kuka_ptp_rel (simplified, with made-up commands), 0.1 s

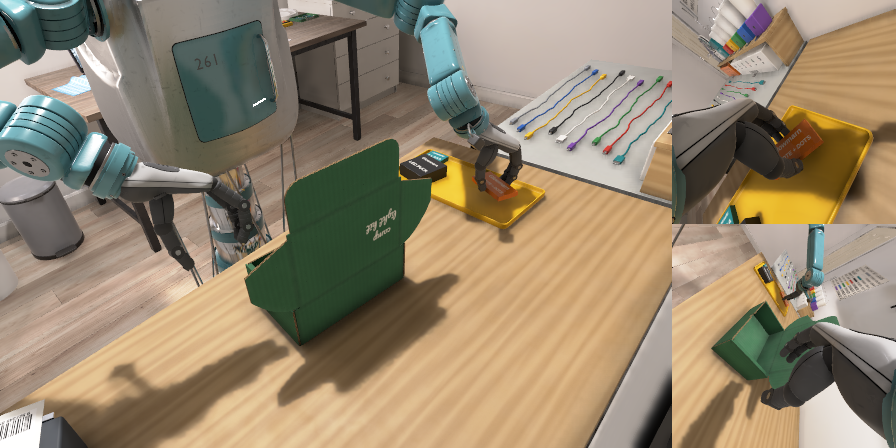R joints 62 77 -67 116 100 -41 -56, 451 -274 179, 36 2 -93, 21 97 11, 60, tips 15 9 125, 21 84 125, 4 84 125. L joints 76 32 -95 76 43 -86 117, 567 289 43, 0 0 -100, -45 -89 0, 40, tips 15 -20 124, 21 -74 125, 4 -75 125. Torso joints 350. Base. Camera 901 -465 537, -59 54 -60, 72 69 -8

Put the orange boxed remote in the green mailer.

R: GRIP(60.0)
L: PTP_REL {A1 0.43, A2 0.32, A3 0.37, A4 0.72, A5 0.21, A6 -0.73, A7 -0.22}
L: GRIP(24.7)
